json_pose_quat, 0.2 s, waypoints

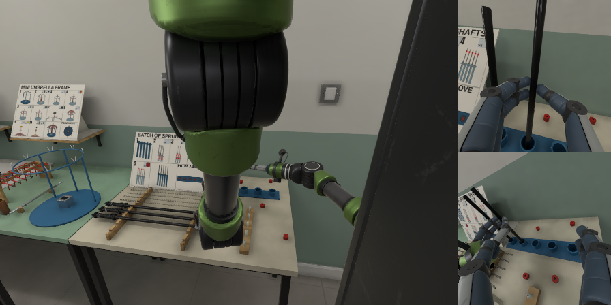R 693 206 908, 77 51 -40, 41 -86 -30, 126, tips 0 -75 146, 12 74 147, -12 74 147. L 762 374 888, 97 22 0, 22 -97 0, 7, tips 0 10 145, 12 -14 147, -12 -14 147. Base. Camera -180 155 1364, 89 21 -40, 22 -97 -2
{"right": {"position": [0.693, 0.206, 0.908], "rotation": [0.242, -0.828, -0.106, -0.494], "gripper": 0.126, "thumb": [0.000, -0.075, 0.146], "index": [0.012, 0.074, 0.147], "middle": [-0.012, 0.074, 0.147]}, "left": {"position": [0.762, 0.374, 0.888], "rotation": [0.079, -0.702, -0.080, -0.703], "gripper": 0.007, "thumb": [0.000, 0.010, 0.145], "index": [0.012, -0.014, 0.147], "middle": [-0.012, -0.014, 0.147]}, "base": [0.000, 0.000, 0.000]}

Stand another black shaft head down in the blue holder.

{"right": {"rotation": [0.239, -0.828, -0.109, -0.495]}, "left": {"position": [0.763, 0.374, 0.880], "rotation": [0.082, -0.704, -0.081, -0.701], "gripper": 0.000, "thumb": [0.000, 0.003, 0.142], "index": [0.012, -0.007, 0.145], "middle": [-0.012, -0.008, 0.145]}, "base": [0.000, 0.000, -0.001]}
